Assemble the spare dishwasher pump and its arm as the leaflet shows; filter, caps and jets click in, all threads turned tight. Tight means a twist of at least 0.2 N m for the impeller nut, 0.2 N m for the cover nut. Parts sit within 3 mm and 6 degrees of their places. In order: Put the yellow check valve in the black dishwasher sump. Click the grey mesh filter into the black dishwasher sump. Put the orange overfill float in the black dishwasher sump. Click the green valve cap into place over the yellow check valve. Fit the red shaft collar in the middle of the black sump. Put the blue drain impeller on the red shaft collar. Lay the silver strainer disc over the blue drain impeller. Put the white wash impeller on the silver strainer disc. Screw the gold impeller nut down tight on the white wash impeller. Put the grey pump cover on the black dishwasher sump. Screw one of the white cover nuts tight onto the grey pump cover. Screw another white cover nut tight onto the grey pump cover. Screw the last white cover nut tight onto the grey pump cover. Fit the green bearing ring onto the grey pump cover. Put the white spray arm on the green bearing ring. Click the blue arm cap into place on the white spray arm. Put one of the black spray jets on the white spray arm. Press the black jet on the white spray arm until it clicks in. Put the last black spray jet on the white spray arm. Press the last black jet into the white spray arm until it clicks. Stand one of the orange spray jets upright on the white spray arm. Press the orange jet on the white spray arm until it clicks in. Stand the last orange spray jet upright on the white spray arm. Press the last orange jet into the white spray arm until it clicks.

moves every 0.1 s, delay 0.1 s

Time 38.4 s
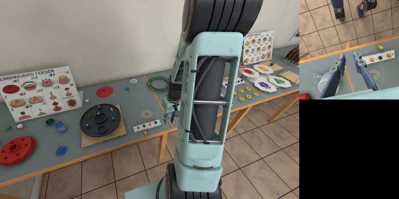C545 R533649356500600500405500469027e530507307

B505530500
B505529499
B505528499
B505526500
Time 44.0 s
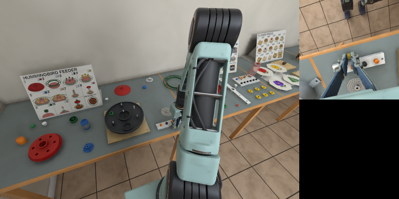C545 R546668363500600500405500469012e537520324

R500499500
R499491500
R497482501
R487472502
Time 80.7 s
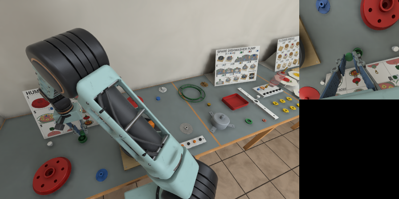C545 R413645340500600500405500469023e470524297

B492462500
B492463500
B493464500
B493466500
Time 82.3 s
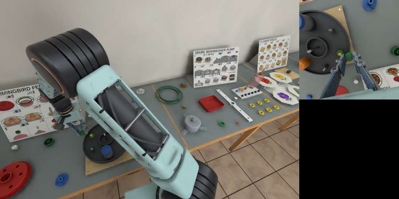C545 R413645340500600500405500469023e470524297

hold
hold
hold
R506498501
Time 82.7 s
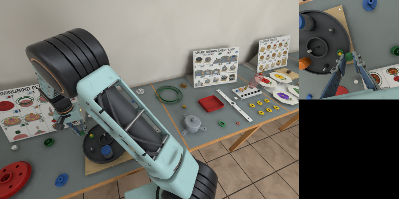C545 R413645340500600500405500469023e470524297

R513496501
R519498501
R520501501
R515507501
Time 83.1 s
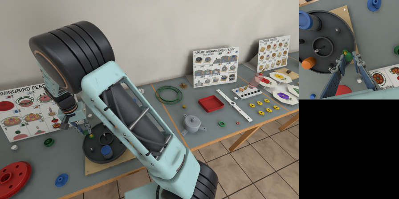C545 R419645340500600500405500469023e473521297

R507510501
R502508500
hold
hold
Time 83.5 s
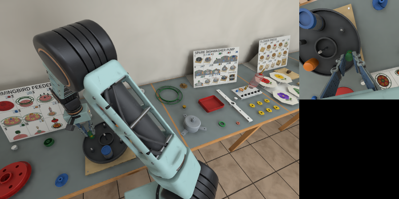C545 R423648340500600500405500469023e474521298

R499502501
R498504501
R498506500
R499506500
R500506500
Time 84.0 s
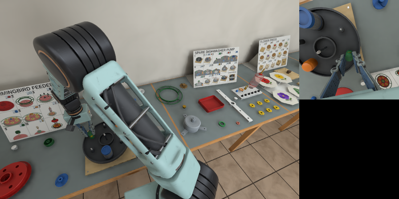C545 R422649340500600500405500469023e473522298

R500506500
R500504500
hold
hold
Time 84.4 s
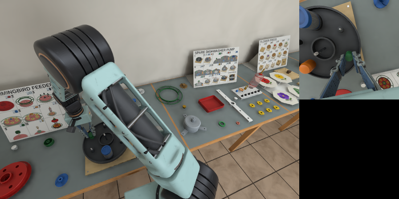C545 R422651340500600500405500469023e472523299

R500503500
R500506500
R500508500
R500507500
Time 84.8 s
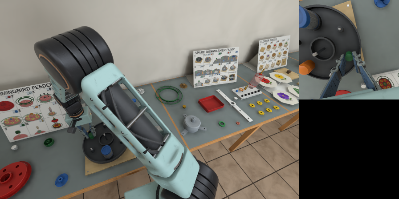C545 R422653340500600500405500469023e472524299

R500507500
hold
R500503499
R500501499
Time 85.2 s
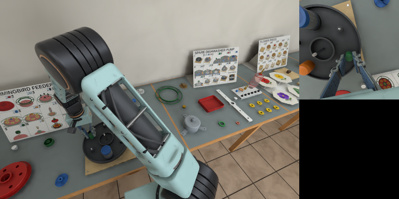C545 R421653341500600500405500469023e471524300

R500498499
R500496500
R500495500
hold
hold
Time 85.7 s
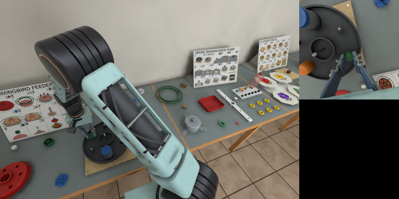C545 R422653340500600500405500469023e472523299

R500497499
R500499499500499500511
hold
hold
hold
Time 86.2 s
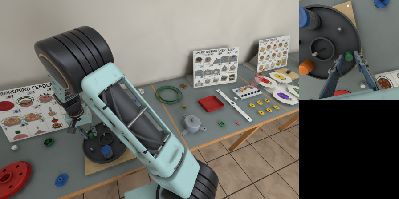C545 R422653340500600500405500468034e472523299

R501500500
R501492500
R502482501
R510471502
R522466503
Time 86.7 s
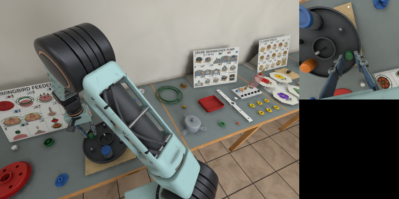C545 R422649340500600500405500468034e474521298

R536472505
R546481507
R550489508
R552495507
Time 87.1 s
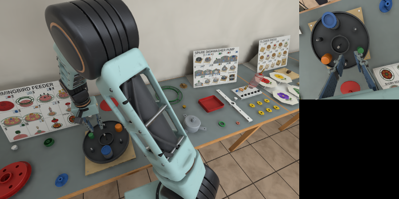C545 R436637342499600501405500469034e486512295

R553499507
R552501507
R552502508
R553502508
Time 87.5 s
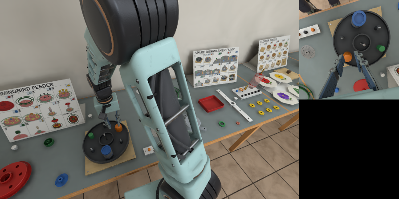C545 R460636345499600500405499468034e498506293

R552501507
R552501507
R552501508
R552502508
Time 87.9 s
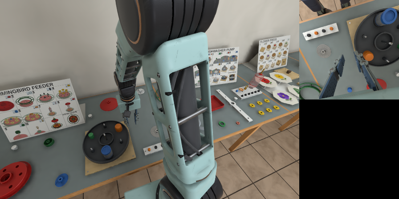C545 R483637348499600500405499468034e507503293

R551502507
R552501507
R553501508
R552502508
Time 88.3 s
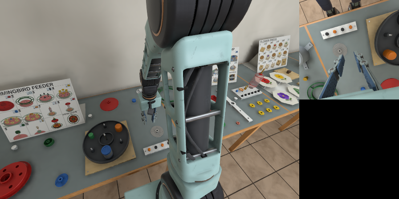C545 R506637351500600500405500468034e515502293

R553502508
R552502507
R553502507
R553502508500500500500
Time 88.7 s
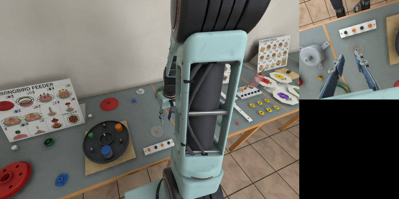C545 R529638354500600500405500468034e522502296

R552502508
R553501509
R551501508
R551502507
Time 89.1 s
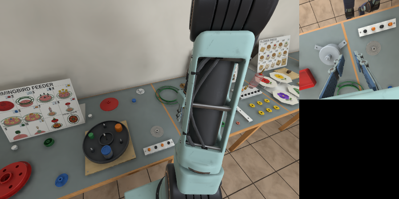C545 R553639357499600500405499468034e530505302

R553502508e517511517
R553502508
R552502508
R553502507500500499503
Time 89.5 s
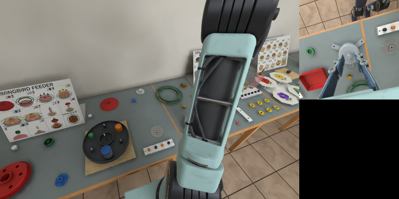C545 R576639359499600500405499468034e538509308

R553502508
R551502508
R552502508
R552502508
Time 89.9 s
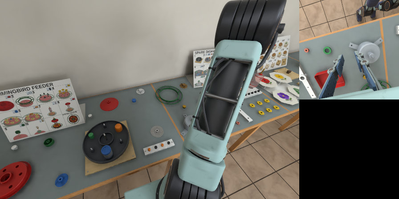C545 R599640362500600499405499468037e550516314

R554502508
R553503508501500500500
R553506508
R551510507
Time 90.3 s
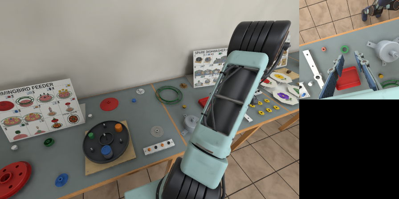C545 R622641365499600499405499468037e564526319

R550517507
R545523507
R536531506
R526536504
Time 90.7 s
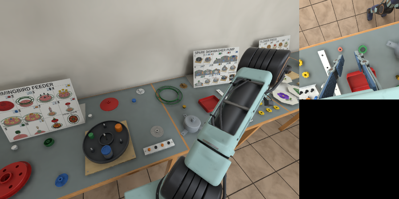C545 R644648368499600499405499468037e579543322

R514532503
R505523502
R501511501
R500503500
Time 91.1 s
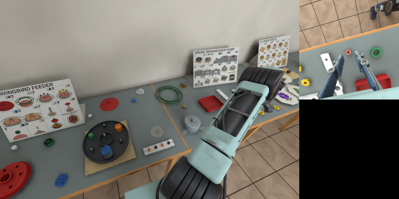C545 R651661369499600499405499468037e585556324

hold
hold
hold
hold
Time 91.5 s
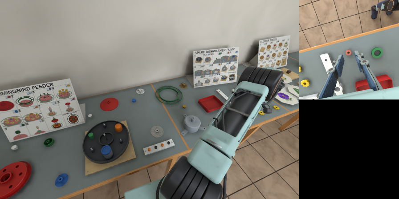C545 R652662369500600500405500468037e586556324

R501506499500501500500
R502512498
R502516499
R501516500
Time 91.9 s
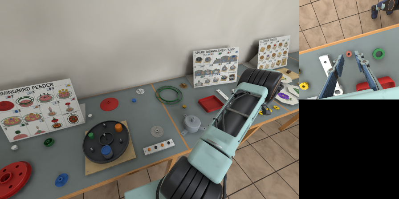C545 R652665368500600500405500469037e586558324

R500514500
R500511500
R500506500
hold
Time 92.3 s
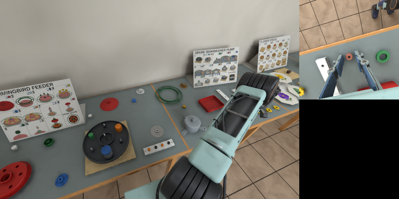C545 R652671368500600500405500469037e587562324

hold
hold
R500500500500500500463
hold
hold
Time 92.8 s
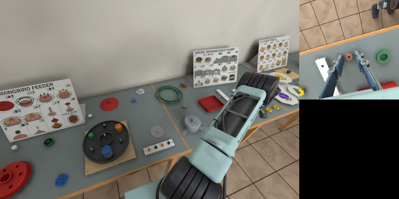C545 R652671368500600500405500469036e587562324

hold
hold
hold
R500499500
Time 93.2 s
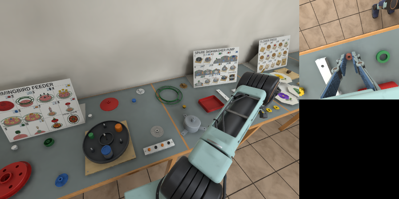C545 R652671368500600500405500469020e587562324

R500492500
R498482500
R490470498
R480463496e480463499
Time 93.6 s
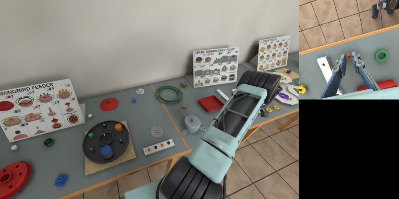C545 R652667368500600500405500469019e586559324

R469463495
R460469493
R454477492
R450483491
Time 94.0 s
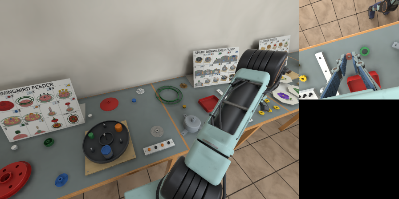C545 R639652366501600501405501469019e576540322

R448489491
R448491491
R448493490
R447494490
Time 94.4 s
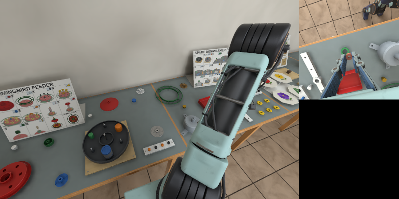C545 R617646363501600501405501469019e561525319

R447494491
R448494491
R448494491
R448494491
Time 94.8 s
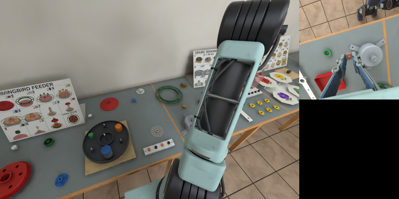C545 R594644359500600501405501469019e549515313

R449494491
R447495490
R449495491499500500500
R449494491
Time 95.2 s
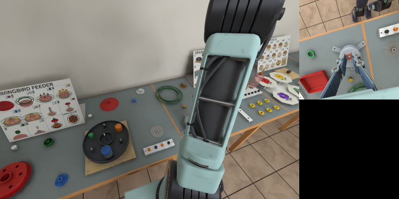C545 R571641356500600501405501469019e537507306

R448494491
R449494491
R449494491
R448495491
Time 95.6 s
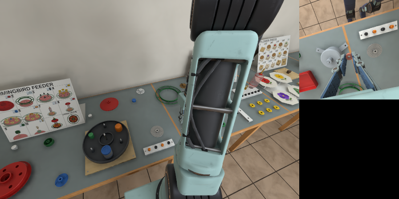C545 R548639352501600500405501469019e527503298

R447495491
R449494491
R448494491
R449495491
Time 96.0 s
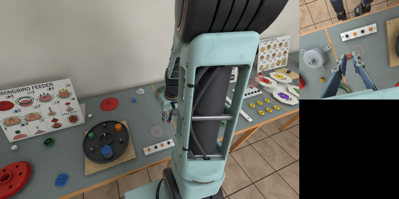C545 R525636349501600500405501469019e521500291

R449495491
R449494492
R449494492
R448495491
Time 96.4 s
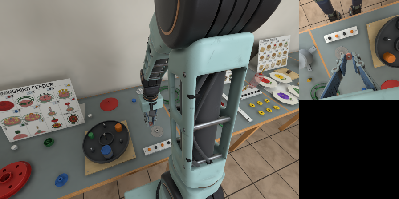C545 R502634345500600500405500469019e516500287

R447495491
R447495491
R448495491e480503500
R448495491e479504501
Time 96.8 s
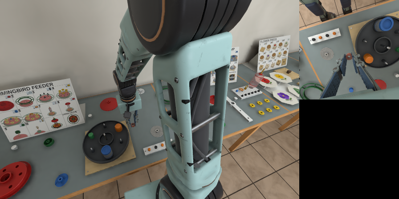C545 R479632342500600500405500469019e510501287

R447496491500500500500
R448499491
R452507491
R458514493
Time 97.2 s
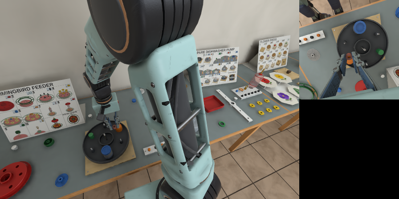C545 R456630338501600500405501469019e500504288

R473518496
R488517498
R497511499
hold
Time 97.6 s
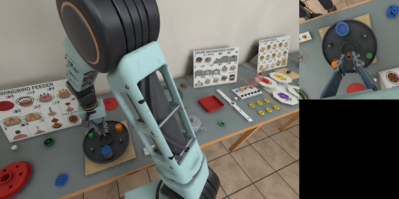C545 R443637336501600500405501469019e491508292

hold
hold
R501503500
R501506500
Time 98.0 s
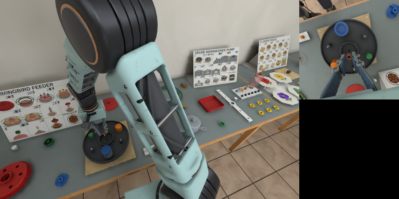C545 R443638336500600500405500469019e490509293

R501507500
R501506500
R500506500
R500506500
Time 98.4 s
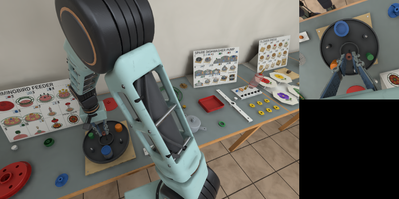C545 R444641336500600500405500469019e489509293

hold
hold
hold
R500507501
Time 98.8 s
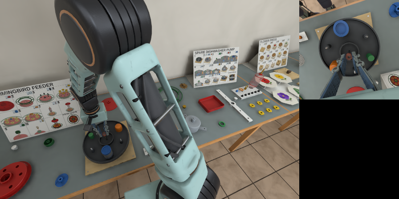C545 R444642336500600500405500469019e489510294

R500514501
R500520500
R501522500
R501521500
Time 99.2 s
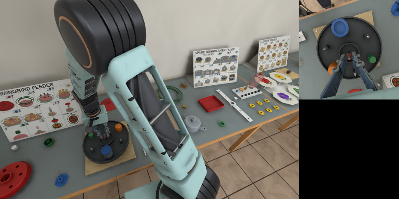C545 R444648336500600500405500469019e486512296

R501519500
R501515500
R500510500
R501504500
